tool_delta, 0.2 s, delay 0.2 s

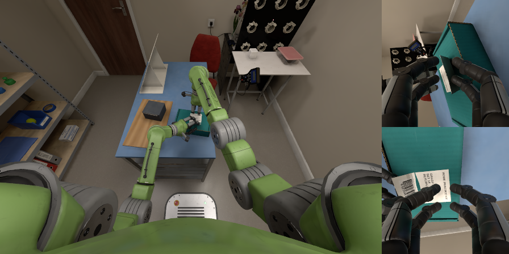R 38 615 515, 0 100 0, 18 0 98, 14, tips 18 -15 147, 18 15 146, -18 15 146, -18 -15 147. L 22 625 418, 71 47 53, -37 88 -28, 20, tips 18 18 147, 18 -18 146, -18 -18 147, -18 19 147. Base. Head 0 57. Camera 1569, 0 84 54, 100 0 0

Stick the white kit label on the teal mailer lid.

R501498503500500500499t500500500i500500500m500500500r500500500 L500500500500500500499t500501500i500500500m500500500r500499500 B500500500
